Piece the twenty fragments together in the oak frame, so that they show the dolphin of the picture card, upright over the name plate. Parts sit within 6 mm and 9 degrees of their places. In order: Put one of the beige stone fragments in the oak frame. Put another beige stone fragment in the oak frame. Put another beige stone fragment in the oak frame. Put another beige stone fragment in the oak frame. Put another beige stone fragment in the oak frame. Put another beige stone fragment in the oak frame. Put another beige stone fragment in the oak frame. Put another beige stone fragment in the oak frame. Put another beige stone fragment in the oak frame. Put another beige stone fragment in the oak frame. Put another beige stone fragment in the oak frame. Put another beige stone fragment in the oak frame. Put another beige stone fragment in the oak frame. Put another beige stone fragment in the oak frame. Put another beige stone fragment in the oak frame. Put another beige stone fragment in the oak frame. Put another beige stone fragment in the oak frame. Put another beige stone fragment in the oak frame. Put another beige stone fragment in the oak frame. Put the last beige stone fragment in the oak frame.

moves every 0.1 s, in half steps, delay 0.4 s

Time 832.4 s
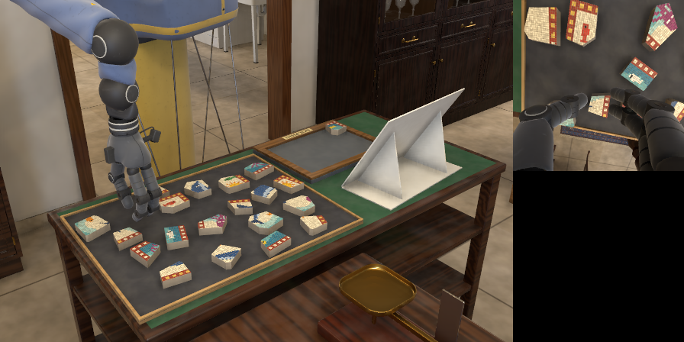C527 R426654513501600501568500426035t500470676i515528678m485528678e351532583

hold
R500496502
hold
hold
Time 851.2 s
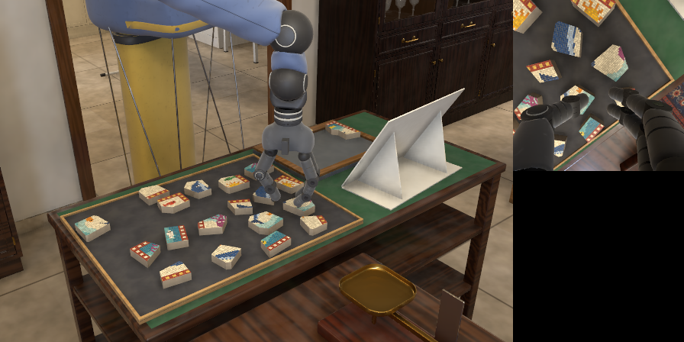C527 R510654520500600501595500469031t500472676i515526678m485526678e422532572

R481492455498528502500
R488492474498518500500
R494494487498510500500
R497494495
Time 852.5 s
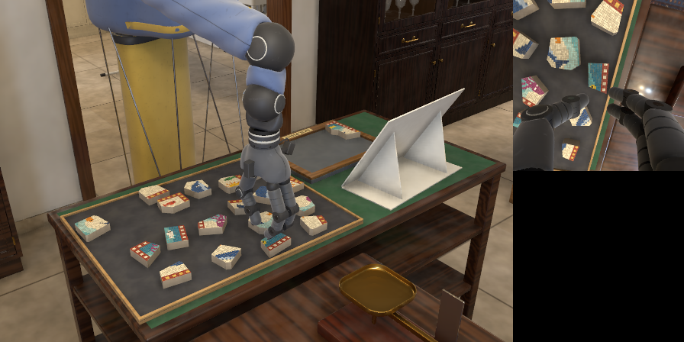C527 R501654497500600501570500429029t500473676i515525678m485525678e429537573

R504520511
R501516506i500501500m500501500
R501508504
R499504504
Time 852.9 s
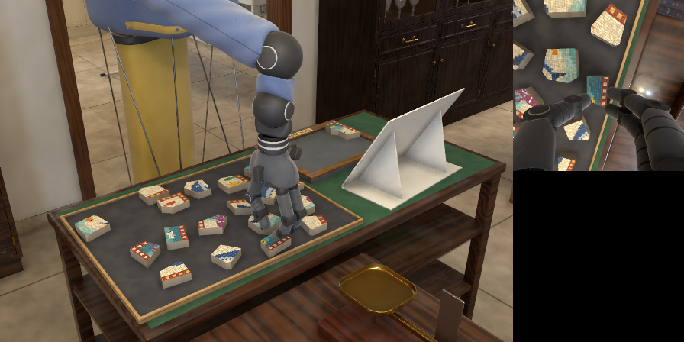C527 R505660501500600501571500430024t500476676i515522678m485523678e430539574

hold
Rt500504500i500496500m500496500
Rt500505500m500495500
Rt500505500i500495500m500495500
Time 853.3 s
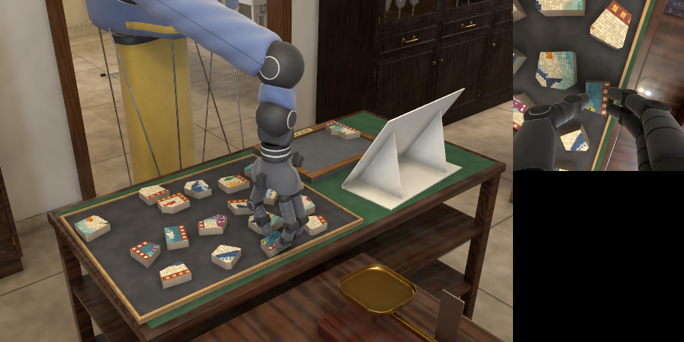C527 R506664502500600500572500430027t500475677i515523678m485524678e431541574

Rt500506500i500495500m500495500
Rt500505500i500495500m500495500
Rt500501500i500499500m500498500
Rt500505497i500496498m500496498
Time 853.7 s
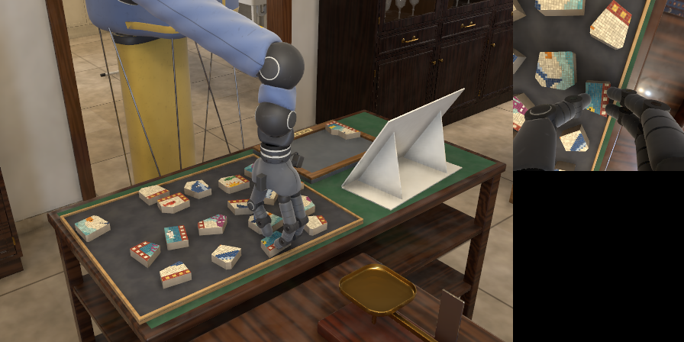C527 R506663502500600500572500430021t500478677i515521678m485521678e431541574

Rt500510496i500493497m500493497
Rt500514494i500490496m500490496
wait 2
R499486504
R499470508500498500500
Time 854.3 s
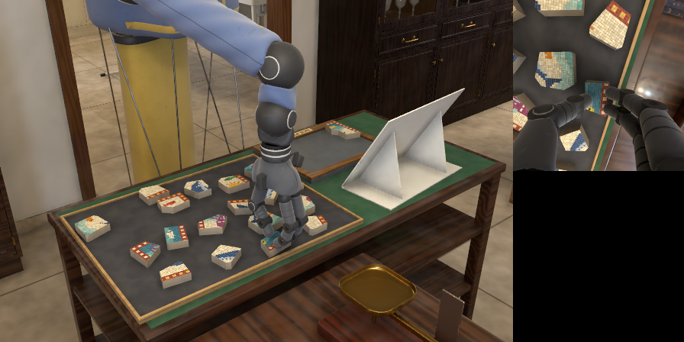C527 R506663502500600500572500430019t500479677i515520678m485520678e431541574

R502454516500492500500
R504446529500484500500
R509454550500474500500
R515468571502462500500
R521484590502448502500e490484500
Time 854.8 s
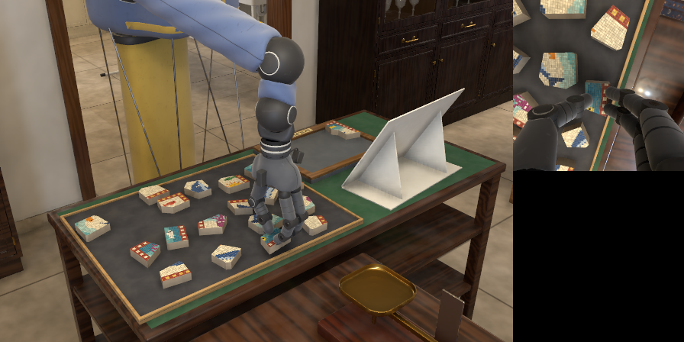C527 R506659503500600500574500432019t500479677i515520678m485520678e428538573

R524492605502440500500e490484497
R527496613502436500500e492488501
R521498613502436500500e496492497
R525494613502434500500
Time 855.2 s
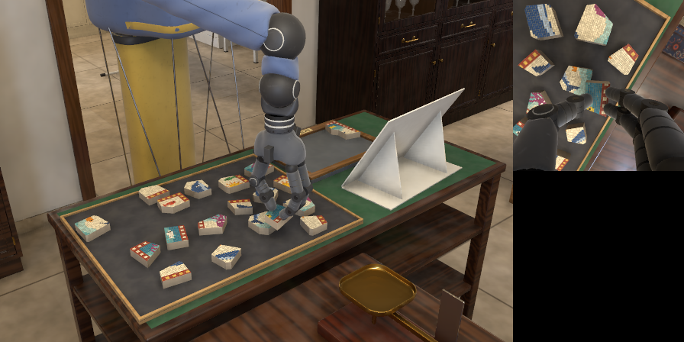C527 R510652517500600500589500455019t500479677i515520678m485520678e421533572

R525498615502434500500
R527496613502434500500
R527496613502434500500e524492504
R525496611502436500500e528492504
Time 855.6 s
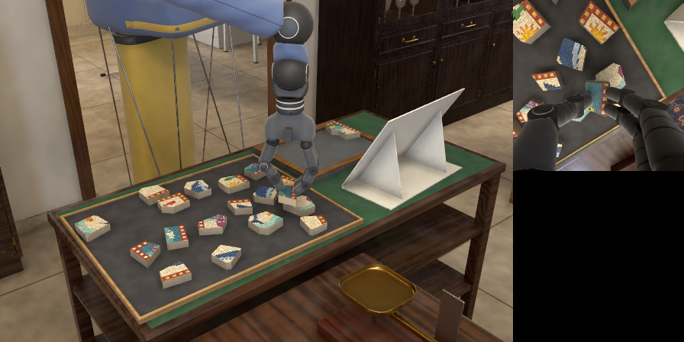C527 R516652541500600499600500503019t500479677i515520678m485520678e418529572

R525496613502436500500e532494505
R525496613502436500500e536496505
R525496611502436500500e545494509
R523498613502436500500e545494509
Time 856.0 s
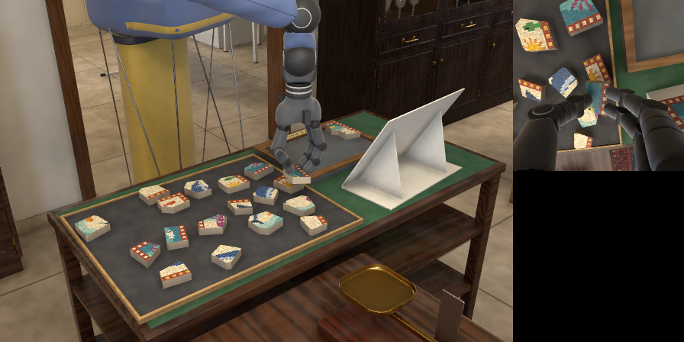C527 R523652565500600499586500550019t500479677i515520678m485520678e422527572

R525496615502434500500e553494512
R525496613502434500500e555494512
R525498611502436500500e558498515
R525496611500436500500e564494518
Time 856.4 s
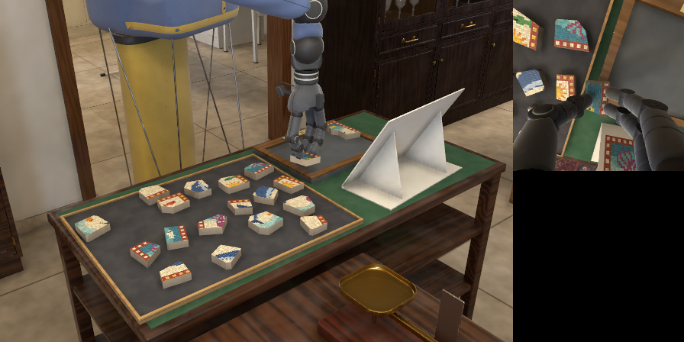C527 R529652589500600499552501585019t500479677i515520678m485520678e430525573

R523498613500436500500e564500520
R525498611502436500500e569500525
R524504609502438500500e571502527
R523506601502442500500e567500526
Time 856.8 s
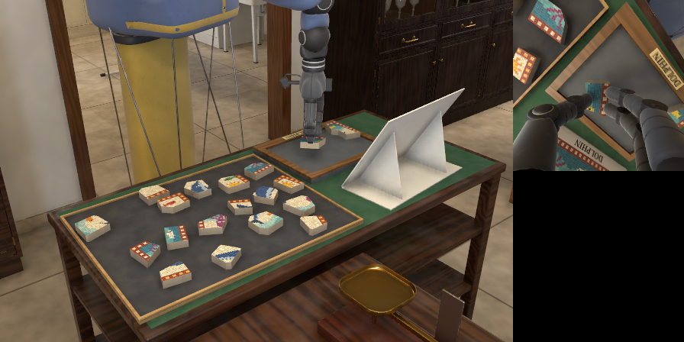C527 R535652613500600499505501600019t500479677i515520678m485520678e444523577

R519508588500450500500e563506528
R514510569500462500500e547508521
R508510552502472500500e534512517
R505508533502482500500e519508509
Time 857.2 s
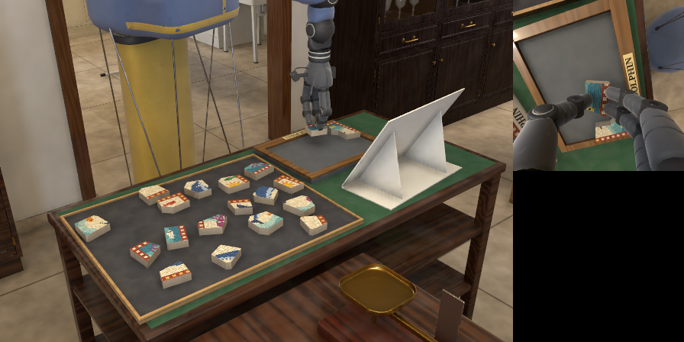C527 R541653636500600500459500591019t500479677i515520678m485520678e460522582

R503506521500490498500
R502498510500494498500
hold
hold
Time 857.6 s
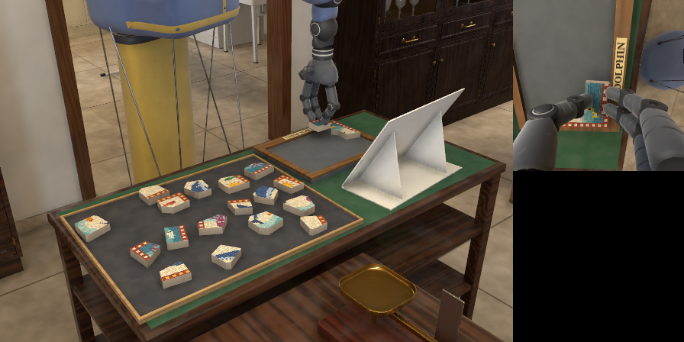C527 R544656647499600500439500579019t500479677i515520678m485520678e469523586

hold
hold
R502498502
R502500500500502500500
R502504500
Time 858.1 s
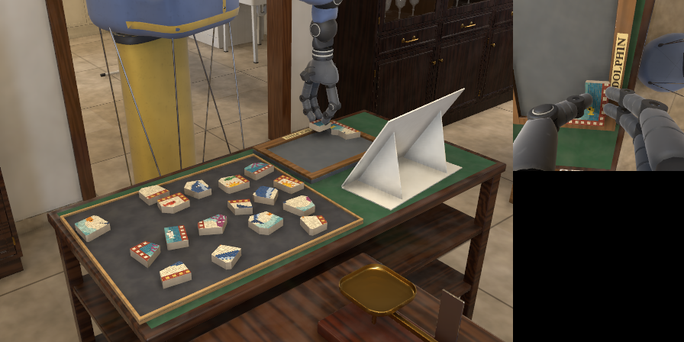C527 R544656648500600500437500578019t500479677i515520678m485520678e470523587

R500506502
R500508502
R500508502
R500508502
R497508504
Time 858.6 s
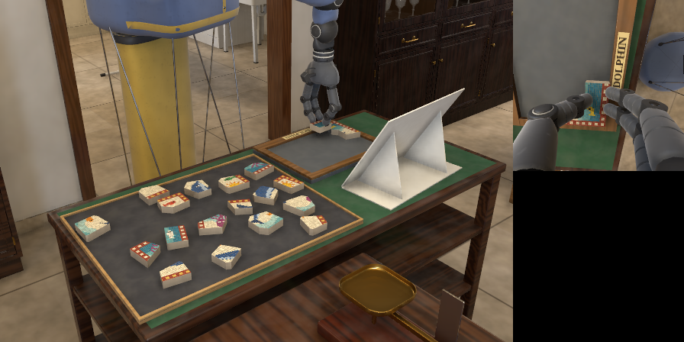C527 R545658648500600500438500578019t500479677i515520678m485520678e470524587

R497508504
R497506504
R499506506
R501504508
